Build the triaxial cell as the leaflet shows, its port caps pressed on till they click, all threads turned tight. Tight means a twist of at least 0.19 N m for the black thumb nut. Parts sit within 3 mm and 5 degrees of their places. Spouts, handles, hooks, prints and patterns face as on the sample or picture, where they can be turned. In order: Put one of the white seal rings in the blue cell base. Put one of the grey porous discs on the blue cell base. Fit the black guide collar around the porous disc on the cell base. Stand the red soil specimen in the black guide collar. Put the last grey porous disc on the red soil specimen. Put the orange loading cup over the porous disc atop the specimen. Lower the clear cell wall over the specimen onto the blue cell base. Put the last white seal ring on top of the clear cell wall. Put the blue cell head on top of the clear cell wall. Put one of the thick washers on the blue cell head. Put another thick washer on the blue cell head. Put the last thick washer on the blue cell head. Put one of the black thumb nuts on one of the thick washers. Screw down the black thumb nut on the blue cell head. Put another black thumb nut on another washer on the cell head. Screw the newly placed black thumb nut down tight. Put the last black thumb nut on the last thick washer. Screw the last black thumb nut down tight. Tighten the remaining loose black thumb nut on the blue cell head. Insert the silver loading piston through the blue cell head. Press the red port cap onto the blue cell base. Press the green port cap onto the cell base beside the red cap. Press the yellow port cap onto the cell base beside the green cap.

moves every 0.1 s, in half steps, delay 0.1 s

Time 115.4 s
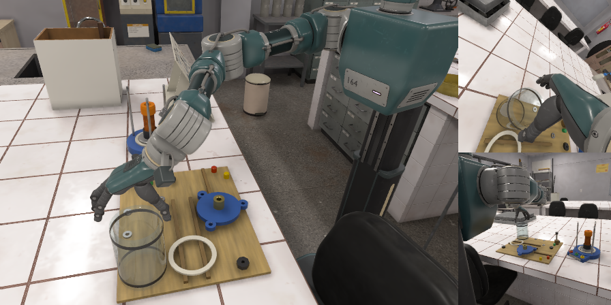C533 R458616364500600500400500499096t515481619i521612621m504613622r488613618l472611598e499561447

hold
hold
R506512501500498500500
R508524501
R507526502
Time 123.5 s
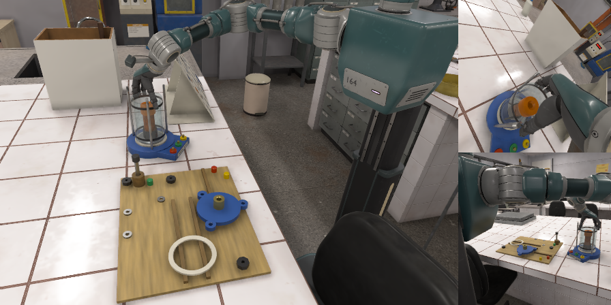C533 R434616499498600499430499572096t514489623i521605624m505603626r488599622l472597605e510555542

R504504499
R503504498t500534504m500484500
hold
R503496498
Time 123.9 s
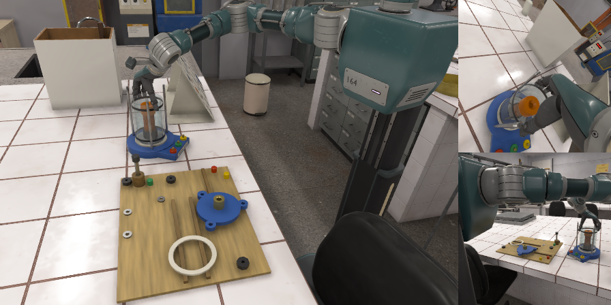C533 R434618499498600499431499572096t513489623i521605624m504603625r488599622l472597605e510555541

hold
hold
Rt502534504i499482504
hold
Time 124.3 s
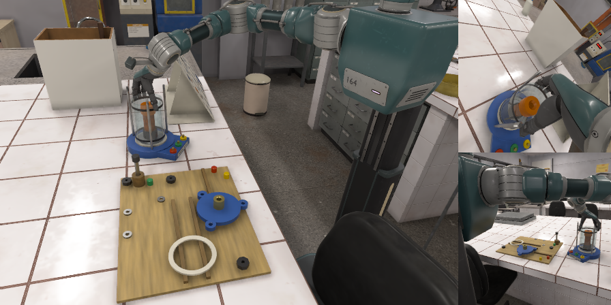C533 R434618499498600499430499572096t514489623i521605624m504603625r488599622l472597605e510555541

hold
R502498499t500524504i499488503m500489500r500497501
Rt500507502i500496501m500497500r500499500
R503498498t500499500i500501500m500501500r500501500l500501500
Rt500499499i500501499m500502500r500502500l500502499
Rt500499499i500501499m500502500r500502500l500503499
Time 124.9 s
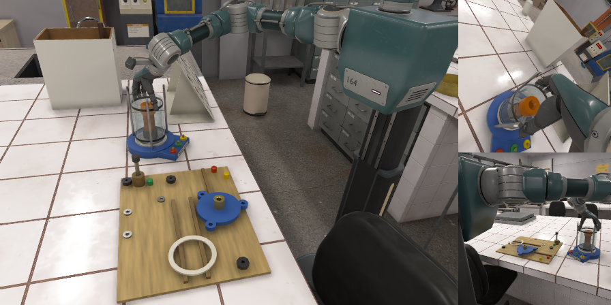C533 R434618499498600499430499572096t515486622i521608623m504605625r487600622l472598605e510555541

Rt500498499i500501499m500502500r500503500l500503498
Rt500495497i501508496m500507497r500507499l500506496
Rt500495497i501510494m500507496r500512496
Rt500497498i501511492l500506496
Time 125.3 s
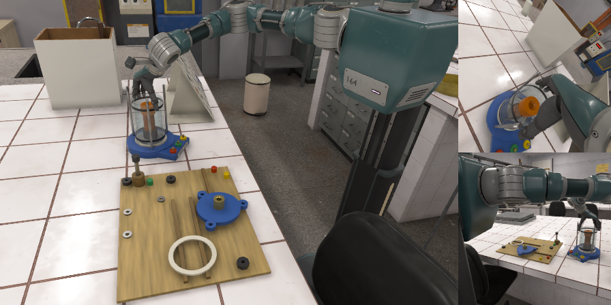C533 R434617499498600499430499572096t515483620i521610622m504609624r487605622l473601604e510555541

hold
Ri500498499
Ri499495503l498509494
R503494500
